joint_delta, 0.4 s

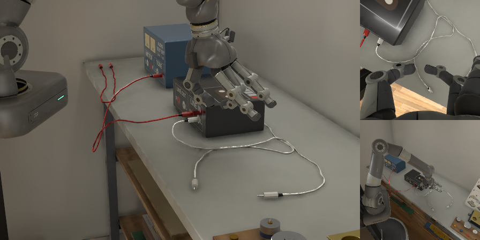R joints -61 29 -64 115 28 60 -19, 561 100 116, 14 13 -98, 91 -41 8, 19, tips 0 -22 158, 30 125 157, 0 20 160, -30 122 159. Torso joints 715. Base. Camera 831 -1179 571, -25 90 -35, 96 27 -1

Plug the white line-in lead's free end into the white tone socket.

R713534645403452575172501t500500500i500500500m500500500r500503497 B500500500
